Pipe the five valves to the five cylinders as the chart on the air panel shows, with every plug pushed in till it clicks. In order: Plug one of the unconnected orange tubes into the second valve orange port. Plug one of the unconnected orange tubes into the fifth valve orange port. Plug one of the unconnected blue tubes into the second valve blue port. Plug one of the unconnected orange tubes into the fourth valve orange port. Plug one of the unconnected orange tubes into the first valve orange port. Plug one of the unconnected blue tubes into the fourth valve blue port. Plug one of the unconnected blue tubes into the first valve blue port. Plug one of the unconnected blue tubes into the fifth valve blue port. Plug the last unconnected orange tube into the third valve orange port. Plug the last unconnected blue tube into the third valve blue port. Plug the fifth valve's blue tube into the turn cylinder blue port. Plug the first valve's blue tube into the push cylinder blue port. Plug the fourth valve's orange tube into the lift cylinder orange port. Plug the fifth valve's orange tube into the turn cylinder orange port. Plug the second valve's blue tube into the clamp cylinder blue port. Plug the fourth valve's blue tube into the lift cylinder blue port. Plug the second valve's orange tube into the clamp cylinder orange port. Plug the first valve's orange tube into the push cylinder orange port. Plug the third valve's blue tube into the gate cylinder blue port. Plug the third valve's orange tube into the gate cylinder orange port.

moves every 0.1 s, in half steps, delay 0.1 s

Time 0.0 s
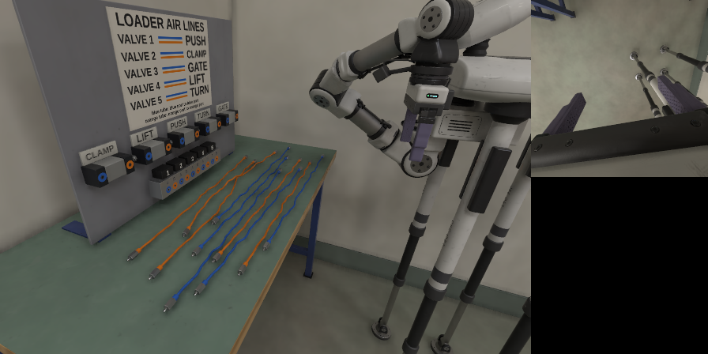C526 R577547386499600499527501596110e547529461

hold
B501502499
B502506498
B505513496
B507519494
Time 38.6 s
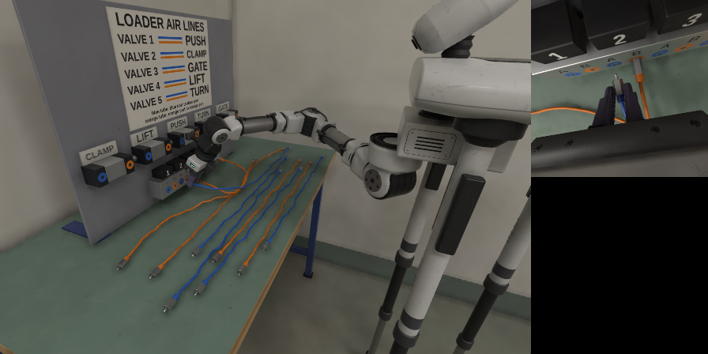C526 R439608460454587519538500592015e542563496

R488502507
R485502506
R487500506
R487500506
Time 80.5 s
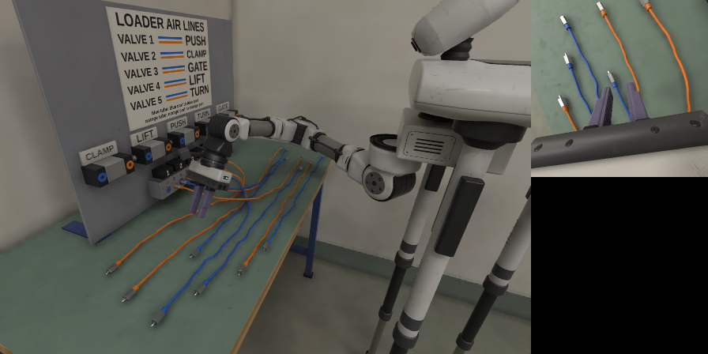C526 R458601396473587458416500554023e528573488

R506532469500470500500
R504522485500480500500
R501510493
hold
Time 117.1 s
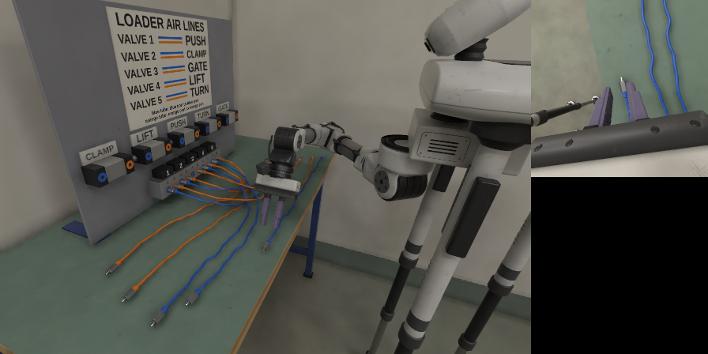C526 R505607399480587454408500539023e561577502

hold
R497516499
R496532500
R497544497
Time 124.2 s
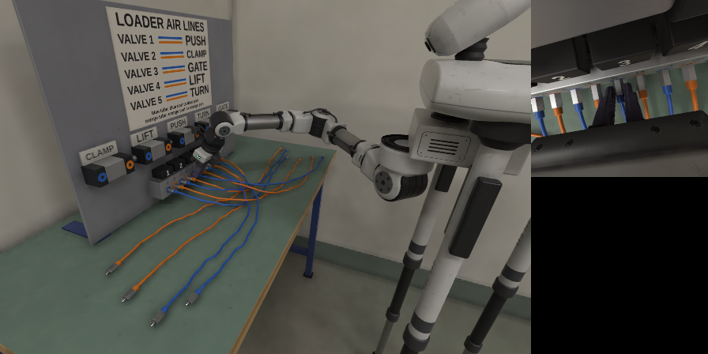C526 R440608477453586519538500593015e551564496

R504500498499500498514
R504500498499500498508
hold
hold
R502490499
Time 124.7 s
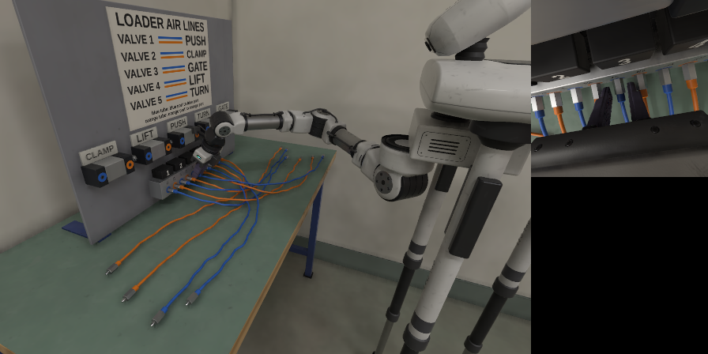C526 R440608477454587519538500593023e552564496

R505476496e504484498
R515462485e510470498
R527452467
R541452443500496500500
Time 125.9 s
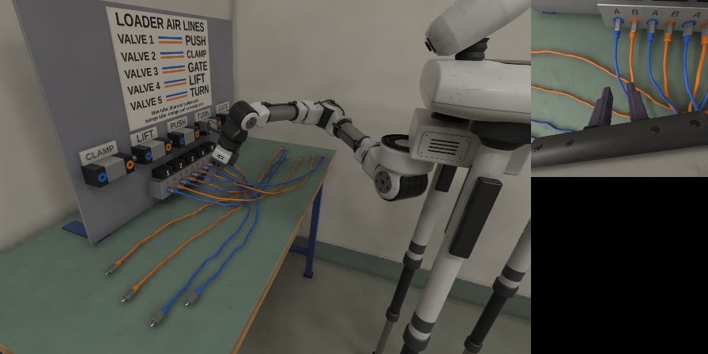C526 R459594435450587500499500600023e553556495

R514500385498462501500e455506476
R512500386500462500500e447504468
R509500385499460498500e443506464
R507500386499460498500e441506458
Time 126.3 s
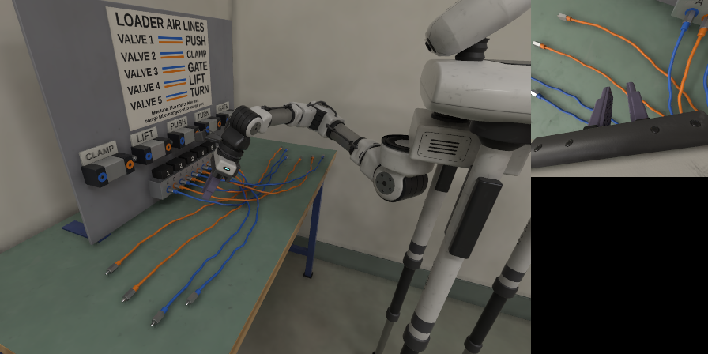C526 R461594410452587486471499596023e542557488

R505502387498462501500e442508456
R507506386498462501500e442510451
R508510388500462500500e443510448
R509516389500462500500e444514446
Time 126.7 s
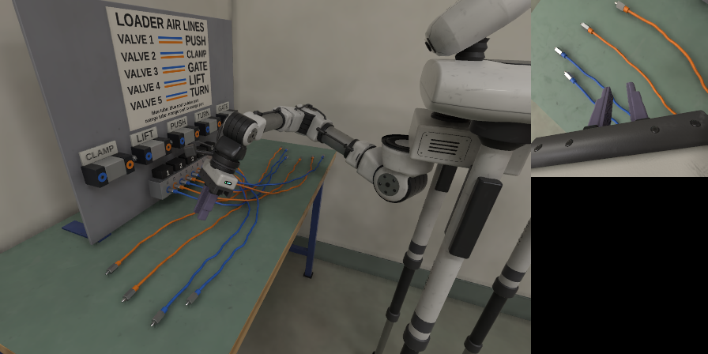C526 R462595386458587472445500583023e529558478

R511522389500462500500e444518441
R510530398498462501500
R512538412498462501500
R511540434500464500500
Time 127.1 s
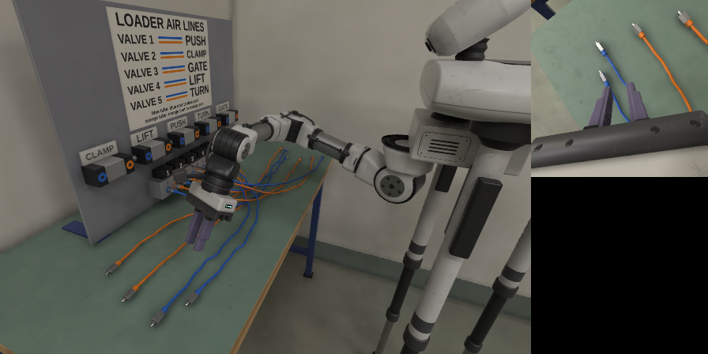C526 R464600364468587462424500565023e518564466

R509536455500470500500
R505526476498480501500
R502512490
hold
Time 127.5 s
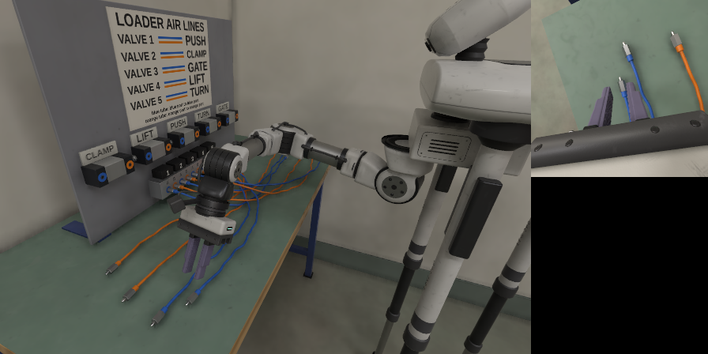C526 R466607356475587456413500550023e515569463

R500500500
hold
R498508501e499498498
R496522500500498500500e500502500
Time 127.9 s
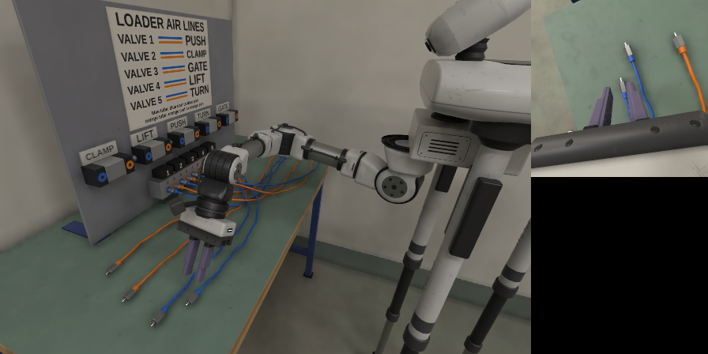C526 R465608355475586456413500550023e515569463

R495536498
R497546497500498500500
R497548499500496500500
R498544501500496500500
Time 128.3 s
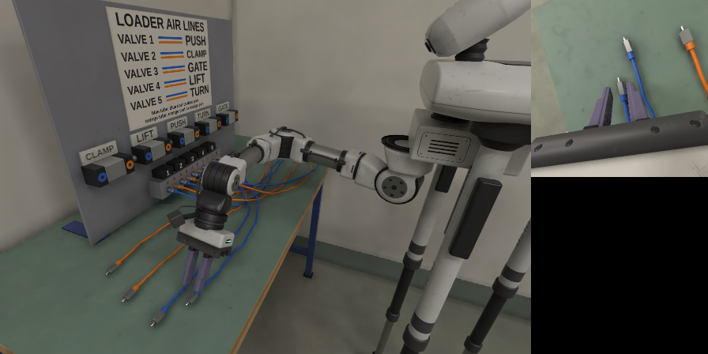C526 R465616355476587456412500548023e515574463

R500536500
R500528500500498500500
R502518499
R500508500
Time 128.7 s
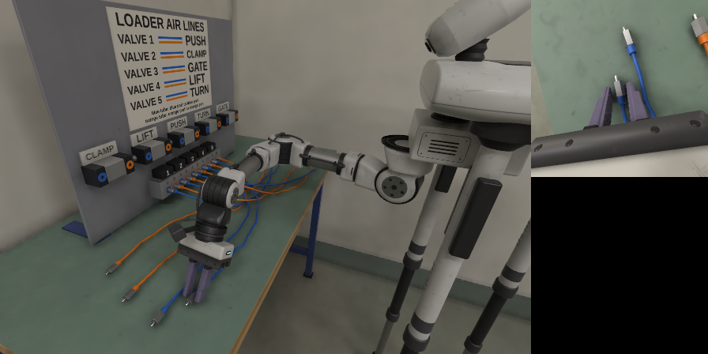C526 R464622355476586455411500546023e515577463

hold
hold
R500508500501500497478
hold
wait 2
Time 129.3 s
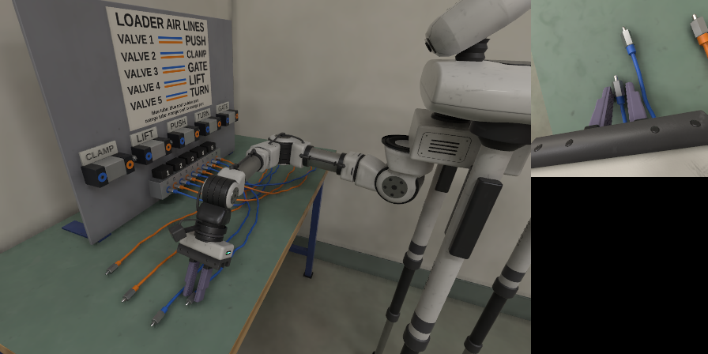C526 R464622355476586455411500546015e515577463

hold
hold
R503498501
R501478508e505480507
R499450518500504500500
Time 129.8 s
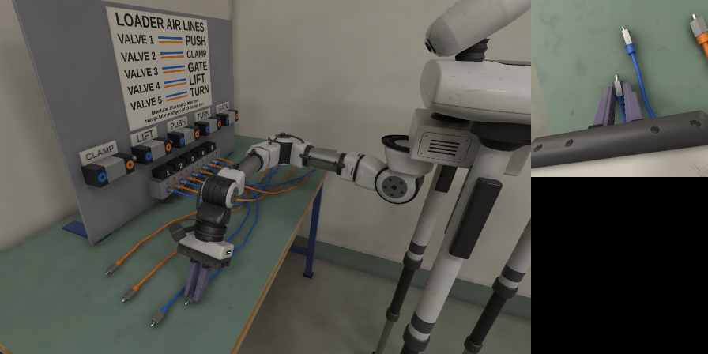C526 R464621355477587456411500546015e515576463

R497428528500510500500
R494418537500520500500
R493410549500526500500e524444525
R492406558500530500500e529440527
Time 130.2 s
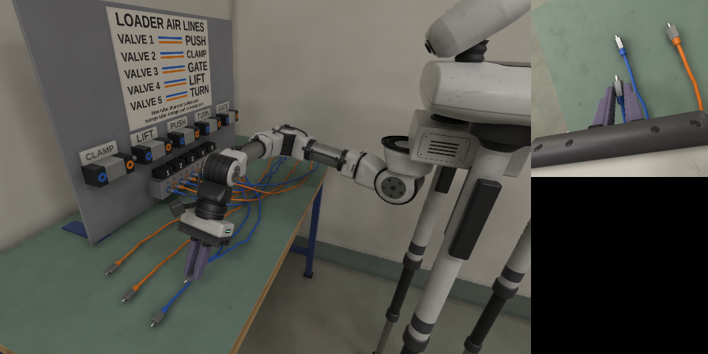C526 R464606362473586458416500555015e519567468

R492406562500530500500e533440527
R492410567500530500500e535448526
R491410569500530500500e539444525
R493414575502530499500e539452525
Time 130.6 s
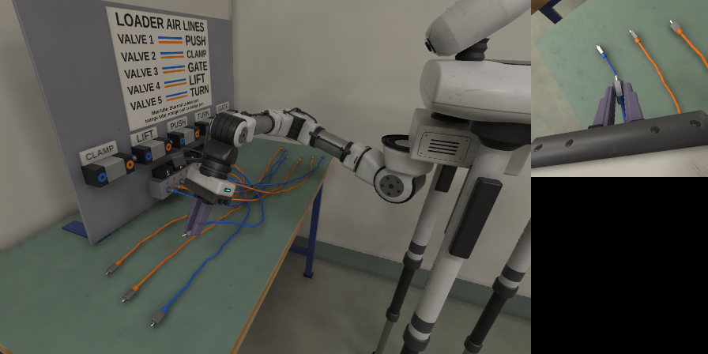C526 R462586376464586465430500572015e527555474

R493418579502530499500e541456524
R492428586500530500500e544462527
R493436595500530500500e546472530
R495446600500530500500e532500530
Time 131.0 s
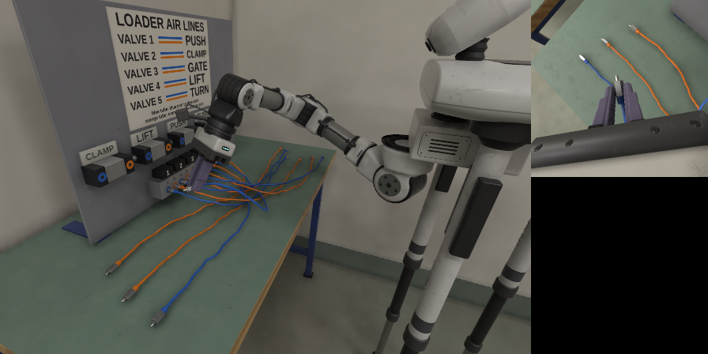C526 R461570393457587474448500585015e536547480

R495456605502532499500e533508531
R494468607502532499500e539500531
R494472612500530500500e547492532
R495478615500530500500e548494531
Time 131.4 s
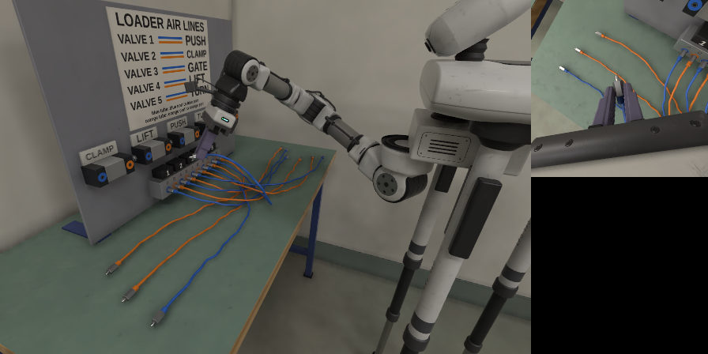C526 R461561415453587484469500595015e544548486

R497488615500530500500e548498530
R497494615502530499500e547500528
R497496615502530499500e545500524
R498500616500532500500e543502523
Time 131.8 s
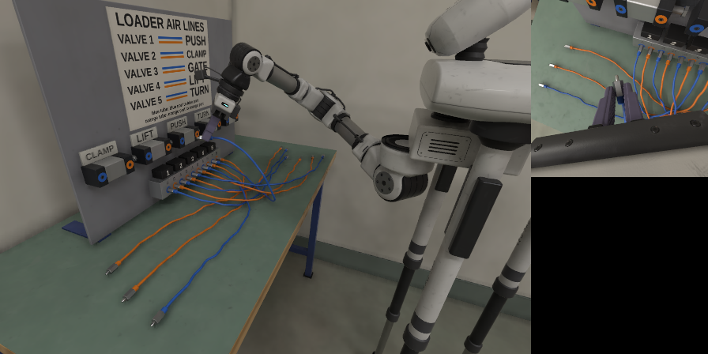C526 R460558440450587495490500599015e554548492

R498502616500532500500e539504520
R500504616502530499500e536502517
R498506616502530499500e532504514
R497508615501530502500e527504512
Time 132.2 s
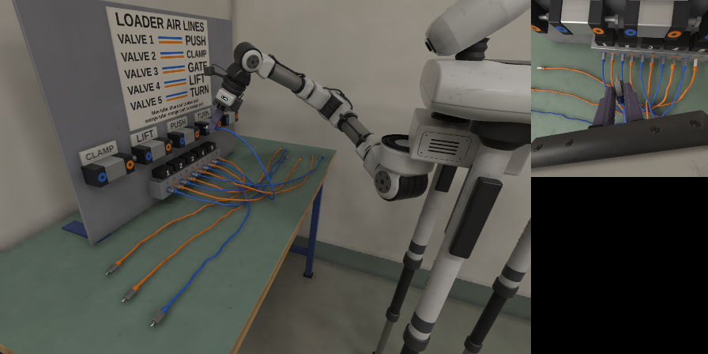C526 R460559464451587506512500599015e562548496

R497514615501530502500e524506511
R497522610502528499500e519508509
R496530602502524499500e513514510
R492540586500518500500e509522511
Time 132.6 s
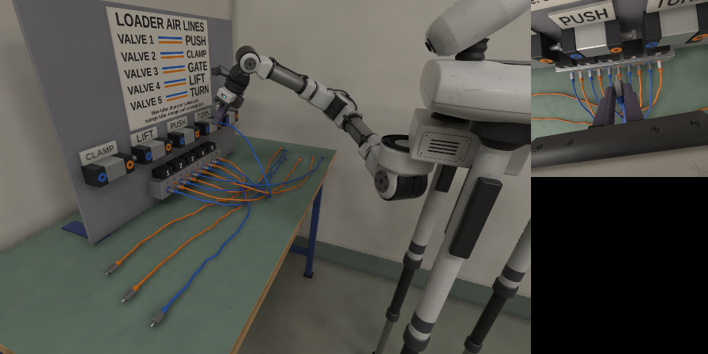C526 R460562488453587516533500594015e566551498

R487546566e502526510
R484544544
R482536525
R487522510
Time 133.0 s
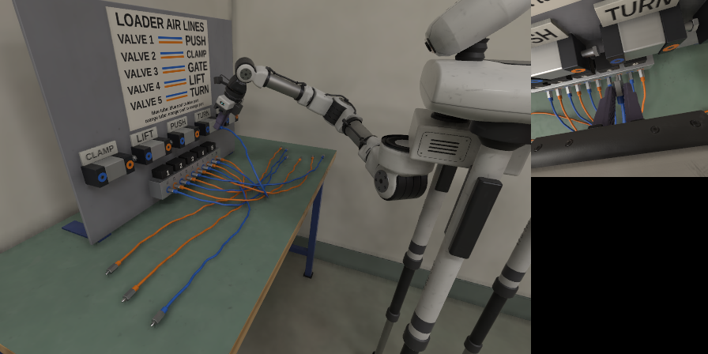C526 R457571501454587519538501592015e566556500

R494510502
hold
hold
hold
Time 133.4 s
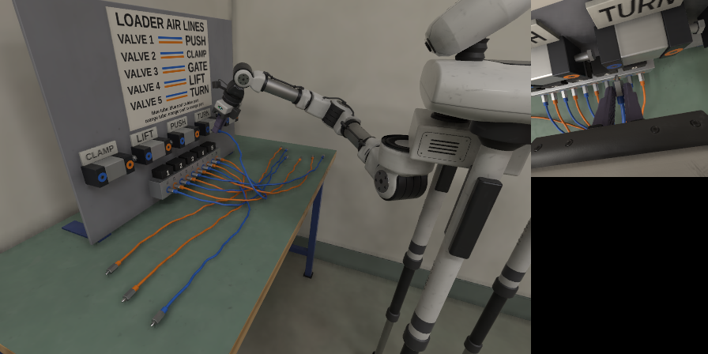C526 R456573502454587519538500592015e566557500

R494498502
R487498506
R485500506
R487500506
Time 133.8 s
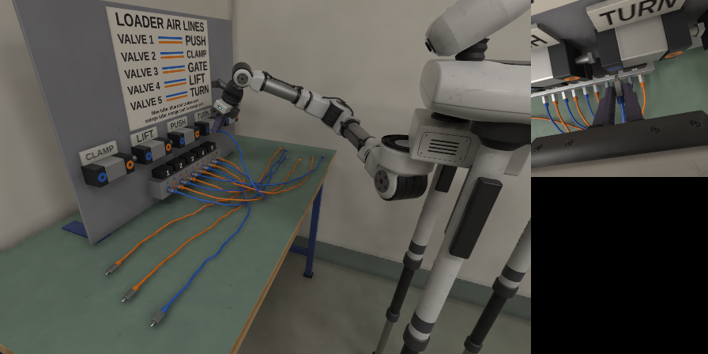C526 R454573502454587519538501592015e564557500

R489500505
R489500505
R488502507
R485502506
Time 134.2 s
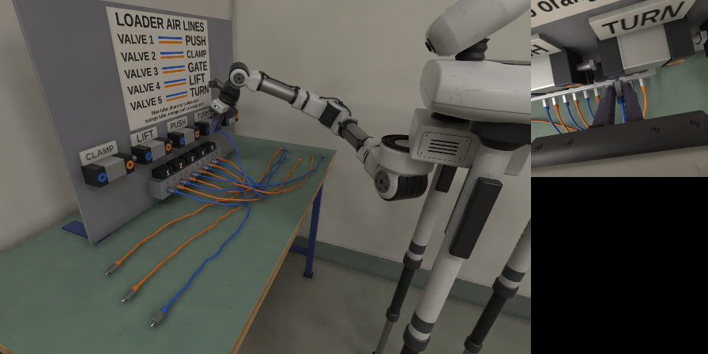C526 R452573503454587518538501592015e561557499

R483504507503500501500
R482504508
hold
hold
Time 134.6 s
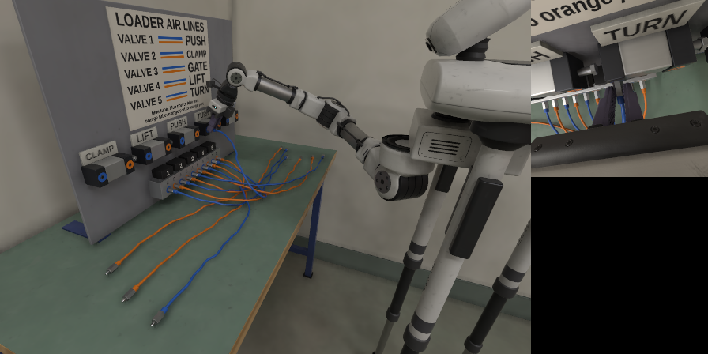C526 R450573504455587519538500593015e560557498

R497502503
R503500501e512496503
R504500500e508496503
Re503496501
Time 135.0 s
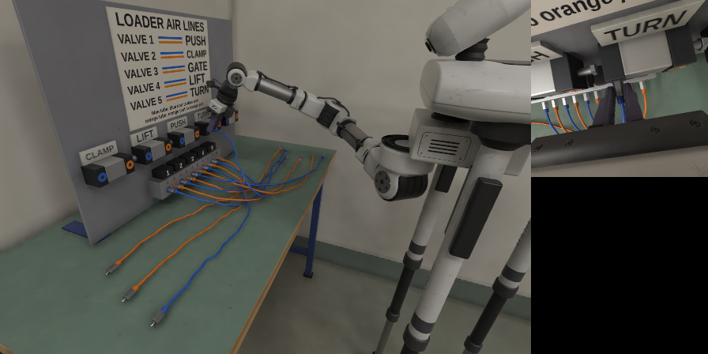C526 R450573504454587519538500593015e561556499

hold
hold
R502500499499500498515
R502500499499500498508
hold
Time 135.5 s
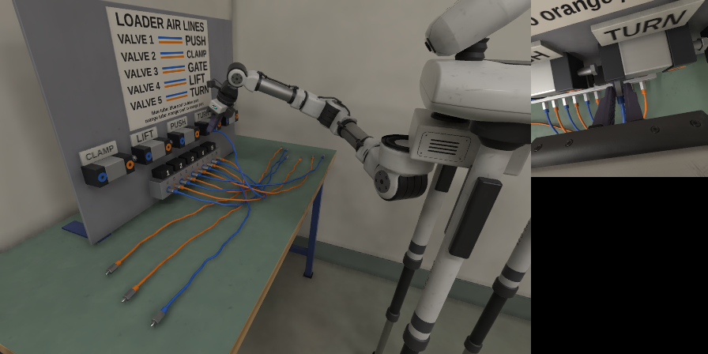C526 R450573504454587519538500593015e561556498

hold
hold
hold
R502492499
R506478499
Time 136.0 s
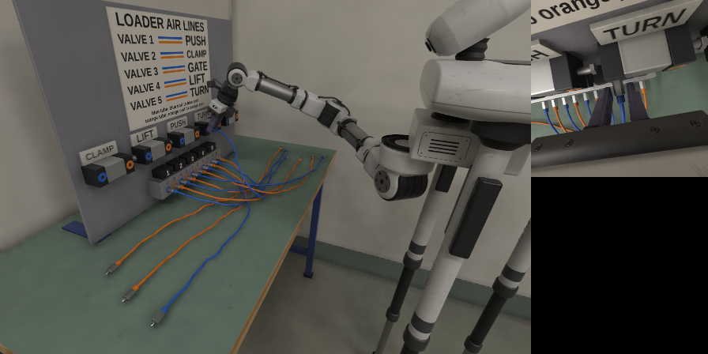C526 R451573504454587519538500593023e561556498

R518462501
R534452503
R555454511500506500500
R575462522500516500500e562478512
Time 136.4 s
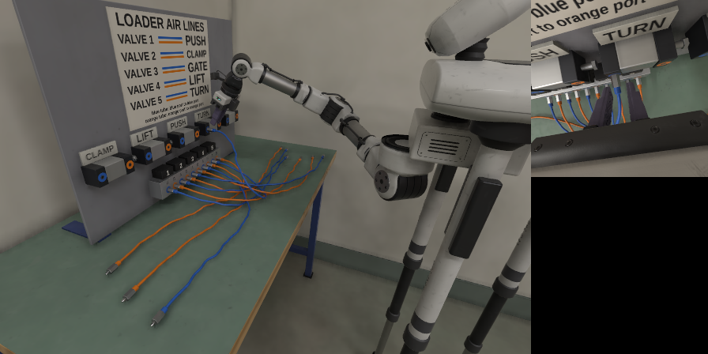C526 R458564504454587520539500592023e566552499

R585476535500524500500e575480513
R588486547500532500500e573486512
R585494555500536500500e569492509
R581496561500538500500e561492506
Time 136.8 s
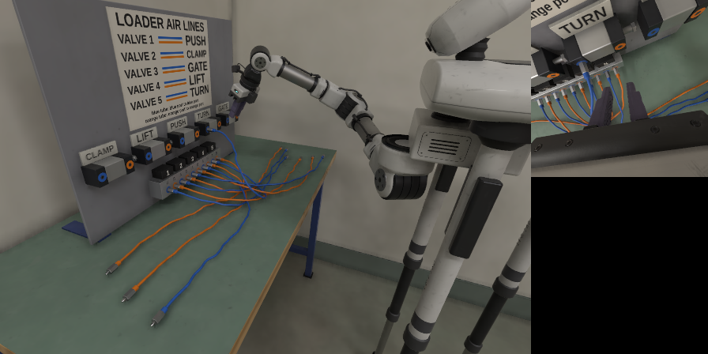C526 R476560513459586529558500581023e581549501

R579498566499538498500e555492502
R576498570499536498500e550492500
R574500570500536500500e548494499
R574500570500538500500e543494499
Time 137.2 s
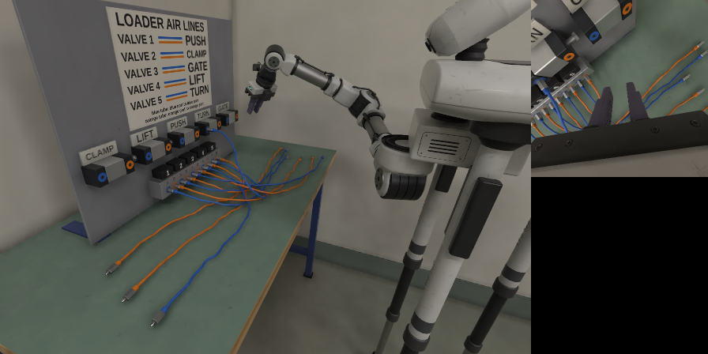C526 R492560527468587539578500563023e592548502

R572504571500538500500e539496499
R572512571499538498500e539502499
R569526568501538497500e537508499
R565540564502538499500e533512501
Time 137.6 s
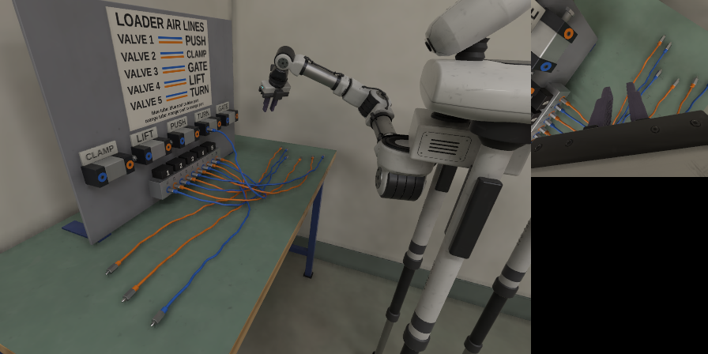C526 R508563542480587546592500539023e600548501

R560556557500538500500e532520504
R554568549500536500500e527526506
R546578541500536500500e518528507
R538584533502538499500e512532508
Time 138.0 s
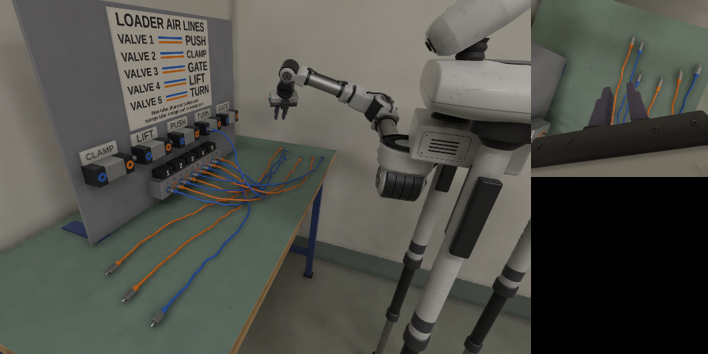C526 R519576553493587549599501513023e606553503

R533588527502538499500e504534509
R528590520499536498500e500534509
R524588516499536498500e493536509
R519582509500538500500e489534509
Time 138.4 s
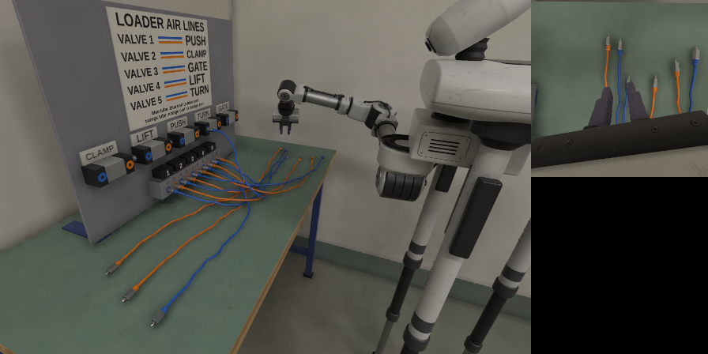C526 R526595558508587549599500485023e606561504

R514568507500534500500e483526507
R511550504500528500500
R507530501500520500500
hold
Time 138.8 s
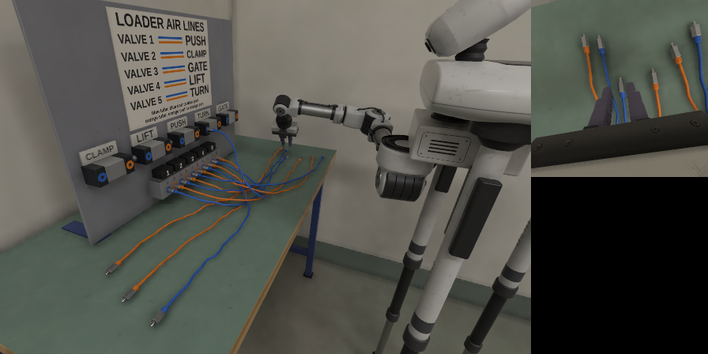C526 R528606559517587547594500465023e603565506

R500504500
hold
hold
R499514503
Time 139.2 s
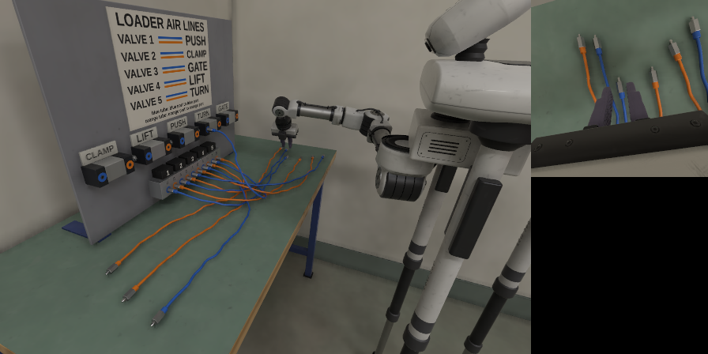C526 R528607559518587546593500464023e603566506

R500530504500502500500
R500544504
R499548503500502500500
R500546500502502499500e499520503
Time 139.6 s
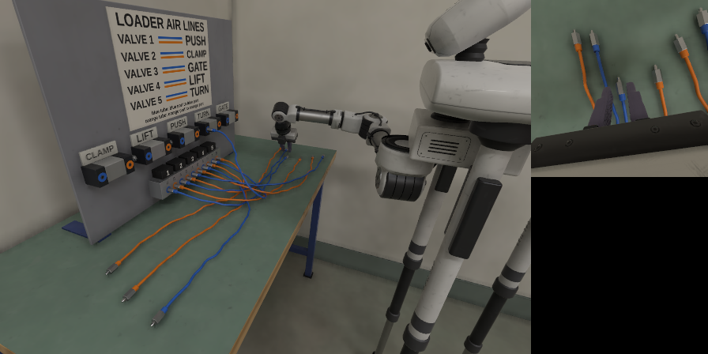C526 R528615560518587546593500463023e603570506

R500540500500502500500e496512502
R500532500500502500500
R500524500500502500500
hold
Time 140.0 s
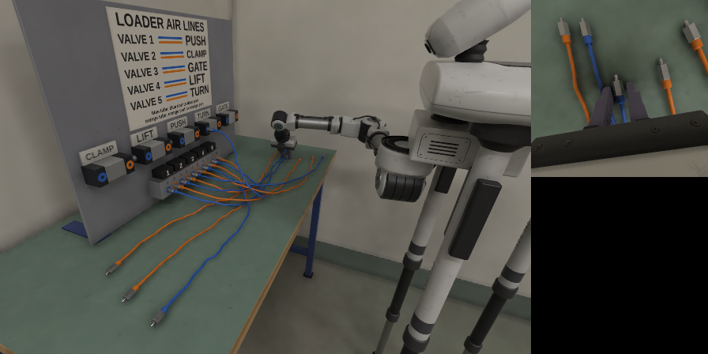C526 R528622560519586546592500461022e602573507

R500508500
hold
hold
R500508500497500499478
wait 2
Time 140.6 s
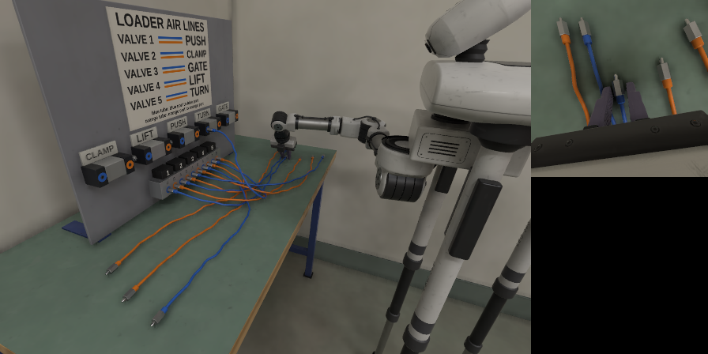C526 R527622560519587546592501461016e602573507

hold
hold
hold
R501496497
R498478494
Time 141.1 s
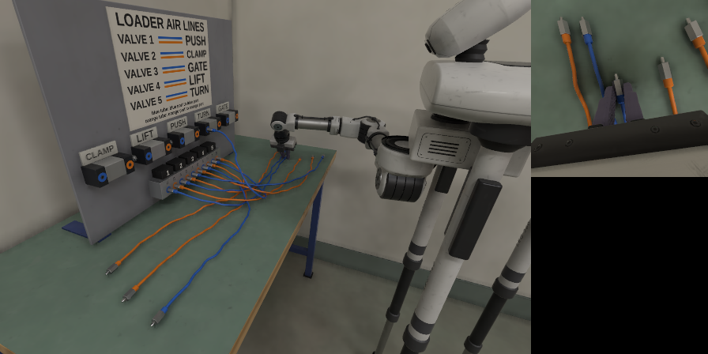C526 R528622560519587546592500461015e602573507

R489452490500496500500
R482432484500488500500e498464496
R477418477500478500500e502456495
R470408471500470500500e501452493
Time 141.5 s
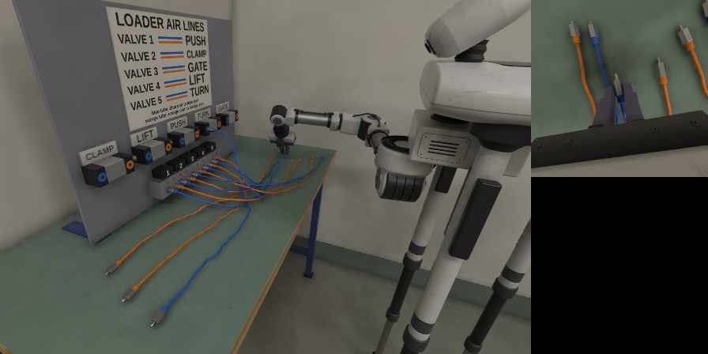C526 R525611557517587547594500467015e602566506

R465404465500466500500e500454491
R460404463500466500500e496456491
R458408459500464500500e492458491
R455410456500464500500e487460490
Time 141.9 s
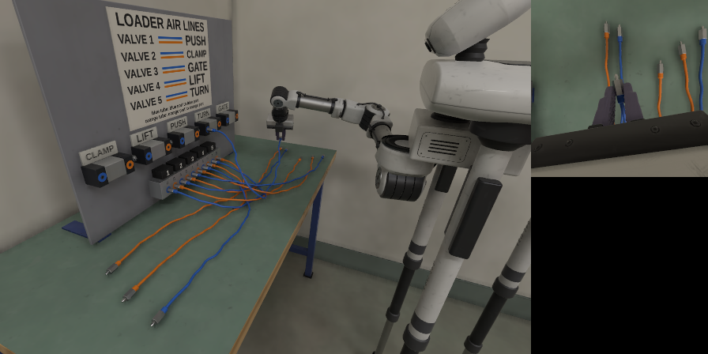C526 R517591550505586550600500491015e601557504

R453412453498466501500e483462490
R449416448498466501500e476464491
R446426441500466500500e474470491
R441436434500464500500e468474492
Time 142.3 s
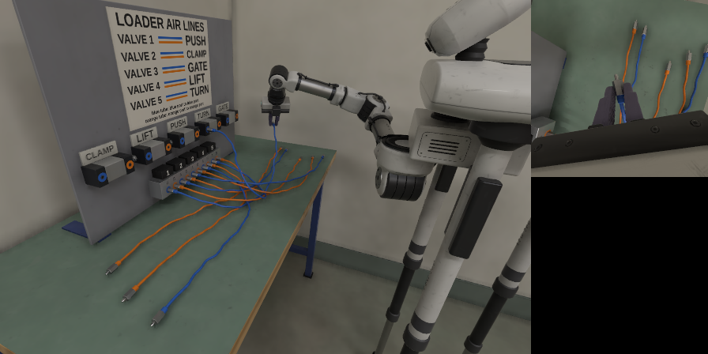C526 R507573539492587549599500517015e596549502

R439446429500464500500e466476491
R436454423498466501500e461480491
R434464417498466501500e457484492
R432474414500466500500e453488492
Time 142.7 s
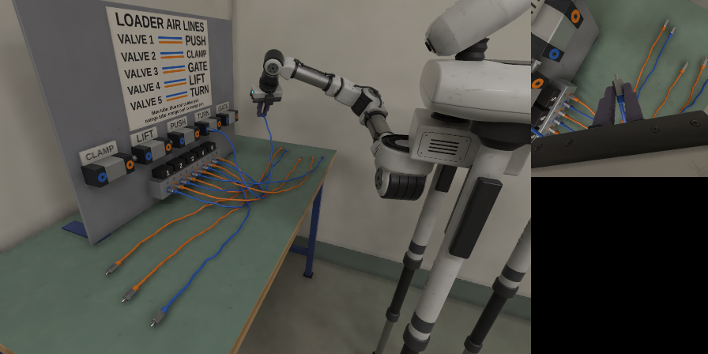C526 R494562523480587545591500541015e588545500

R431482412500464500500e453494492
R431490410500464500500e453498492
R432496409498464501500e449500492
R432500409498466501500e446502491
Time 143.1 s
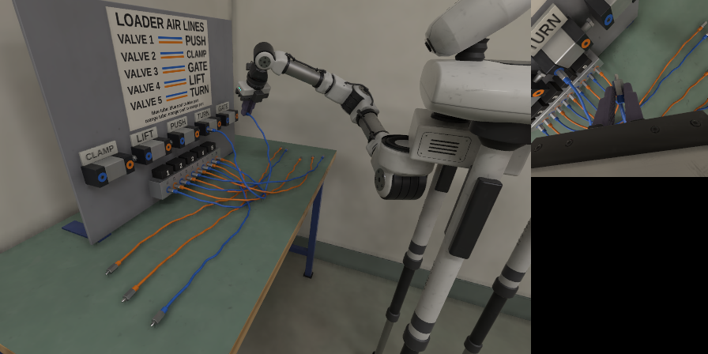C526 R479558505469587539577500563015e577544498

R431502410500466500500e442504488
R431506410500464500500e442506486
R431510410498464501500e441510484
R431512412498466501500e439510480
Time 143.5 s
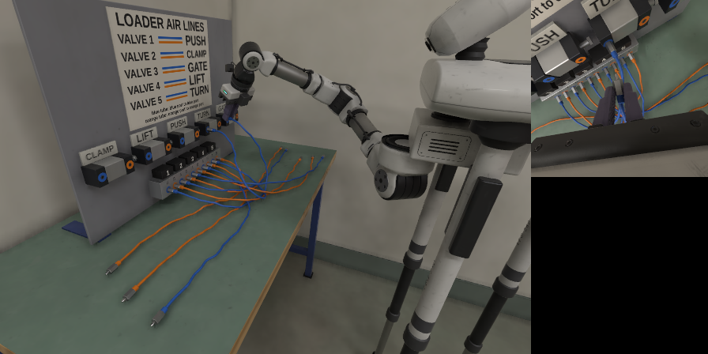C526 R465559486460587529559500581015e564545495

R430520419500468500500e438512479
R430532428501472502500e441518480
R437542445501482502500e446522482
R447546464500492500500e459520485
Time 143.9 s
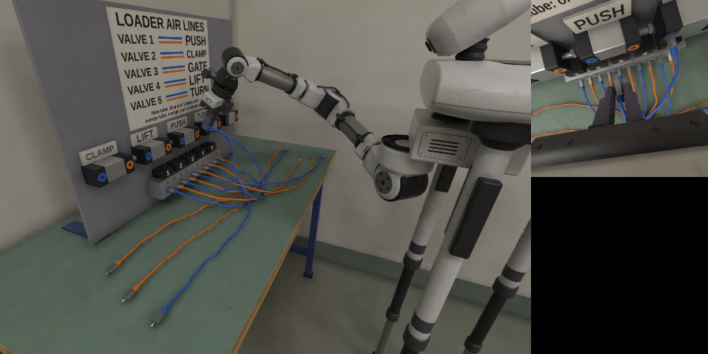C526 R450564469454587520540500592015e551548491

R459542481
R473536494
R485524500
R494510501
